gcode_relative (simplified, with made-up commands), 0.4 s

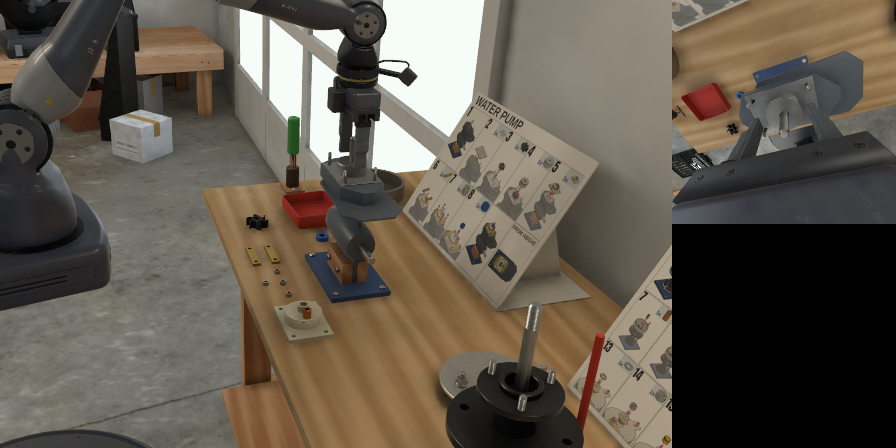R 566 -170 243, -1 0 -100, -22 -98 0, 66. Base. Camera -101 -1210 700, 47 77 -43, 86 -51 4

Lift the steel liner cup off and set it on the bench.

G91 G1 X0.0 Y-0.5 Z-15.8
